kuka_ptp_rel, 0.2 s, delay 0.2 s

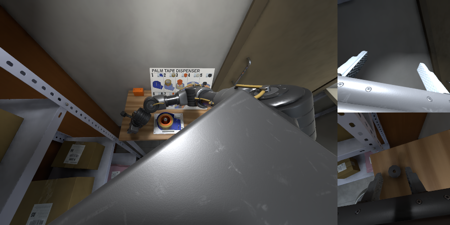R joints 42 21 -74 97 -43 -45 -106, 481 1 59, 35 43 -83, 77 -63 0, 50. L joints 148 -10 -73 51 -39 8 93, 427 -265 1018, 45 -89 -2, -72 -35 -60, 110. Torso joints 920. Base. Head -36 60. Camera 105 -38 749, 41 -29 -87, -59 -81 0

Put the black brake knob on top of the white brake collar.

R: PTP_REL {A1 -0.05, A2 -0.12, A3 -0.05, A4 -0.23, A5 0.19, A6 0.03, A7 -0.21}
L: PTP_REL {A1 -0.01, A2 0.12, A3 0.04, A4 0.17, A5 -0.03, A6 -0.06, A7 0.04}
